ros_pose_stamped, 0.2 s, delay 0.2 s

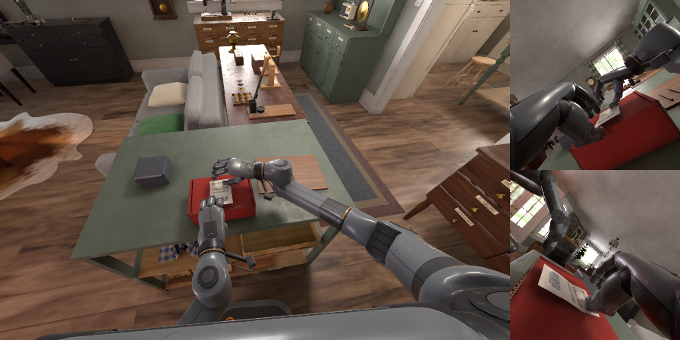R 542 90 110, 16 69 -71, 15 69 71, 25, tips 17 27 123, 25 68 124, 6 69 124, -15 69 121. L 409 86 120, 67 5 -74, -73 -13 -67, 27, tips 17 -25 123, 25 -68 124, 6 -68 125, -15 -69 121. Base. Head -4 50. Camera 124 -6 649, 64 -4 -77, -7 -100 0
right_pose: {position: {x: 0.5418, y: 0.0898, z: 0.1099}, orientation: {x: 0.099, y: 0.918, z: 0.381, w: 0.044}}
right_gripper: {position: 0.0254}
right_thumb: {thumb_x: 0.0171, thumb_y: 0.0268, thumb_z: 0.1225}
right_index: {index_x: 0.0255, index_y: 0.0685, index_z: 0.1244}
right_middle: {middle_x: 0.0056, middle_y: 0.0689, middle_z: 0.1244}
right_ring: {ring_x: -0.0145, ring_y: 0.0686, ring_z: 0.1213}
left_pose: {position: {x: 0.4091, y: 0.0861, z: 0.1199}, orientation: {x: -0.707, y: 0.608, z: -0.256, w: 0.253}}
left_gripper: {position: 0.0268}
left_thumb: {thumb_x: 0.0167, thumb_y: -0.0250, thumb_z: 0.1231}
left_index: {index_x: 0.0255, index_y: -0.0683, index_z: 0.1243}
left_middle: {middle_x: 0.0056, middle_y: -0.0683, middle_z: 0.1247}
left_ring: {ring_x: -0.0146, ring_y: -0.0690, ring_z: 0.1212}
base: {forward: 0.0000, left: 0.0000, turn_left: 0.000}
head: {pan: -0.070, tilt: 0.873}

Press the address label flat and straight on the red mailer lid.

right_pose: {position: {x: 0.5426, y: 0.0837, z: 0.1160}, orientation: {x: 0.101, y: 0.920, z: 0.377, w: 0.043}}
right_gripper: {position: 0.0534}
right_thumb: {thumb_x: 0.0149, thumb_y: -0.0019, thumb_z: 0.1224}
right_index: {index_x: 0.0255, index_y: 0.0691, index_z: 0.1244}
right_middle: {middle_x: 0.0056, middle_y: 0.0696, middle_z: 0.1244}
right_ring: {ring_x: -0.0149, ring_y: 0.0685, ring_z: 0.1213}
left_pose: {position: {x: 0.4340, y: 0.0981, z: 0.1351}, orientation: {x: -0.681, y: 0.614, z: -0.272, w: 0.291}}
left_thumb: {thumb_x: 0.0165, thumb_y: -0.0246, thumb_z: 0.1231}
left_index: {index_x: 0.0252, index_y: -0.0683, index_z: 0.1243}
left_middle: {middle_x: 0.0056, middle_y: -0.0682, middle_z: 0.1247}
left_ring: {ring_x: -0.0148, ring_y: -0.0692, ring_z: 0.1213}
